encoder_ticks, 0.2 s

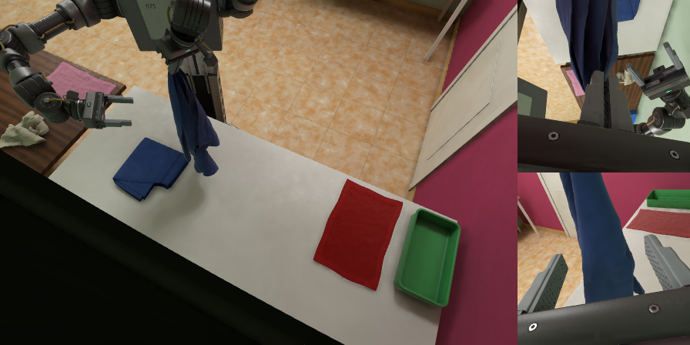R joints 94 45 -93 94 -15 47 -100, 561 -94 545, -12 97 -22, 99 12 1, 82. L joints 144 15 -128 78 -40 73 43, 528 84 690, -14 -44 -89, 71 -67 22, 3. Torso joints 914. Base. Camera 1158 307 1272, -45 2 -89, 2 100 1
3114,2559,986,3117,1876,2584,905,82,3685,2218,593,2931,1590,2875,2538,3,914,0,0,2048

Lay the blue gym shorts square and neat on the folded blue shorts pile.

3119,2525,974,3063,1868,2660,880,82,3689,2199,568,2925,1620,2923,2472,2,914,0,0,2048
